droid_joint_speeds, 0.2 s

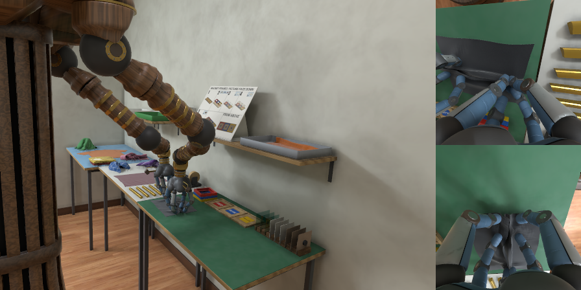R joints -3 58 -100 62 65 -65 -50, 610 185 21, 1 5 -100, -54 84 4, 51, tips 0 -35 179, 36 0 179, 0 36 179, -36 0 179. L joints -32 49 96 80 -43 -90 -106, 641 353 37, -2 -21 -98, -64 75 -15, 0, tips 0 9 181, 11 2 184, -5 -9 183, -17 0 173. Torso joints 461. Base. Camera -209 -1042 627, 65 74 -17, 76 -65 5

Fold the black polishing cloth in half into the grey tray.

[0.00, 0.00, 0.00, 0.00, 0.00, 0.00, 0.00, 0.77, 0.000, 0.025, 0.000, -0.021, 0.000, 0.000, 0.000, -0.021, 0.000, 0.018, 0.000, 0.000, 0.00, 0.00, 0.00, 0.00, 0.00, 0.00, 0.00, 1.00, 0.000, 0.000, 0.000, 0.000, 0.000, 0.000, 0.000, 0.000, 0.000, 0.000, 0.000, 0.000, 0.000, 0.000, 0.000, 0.00]
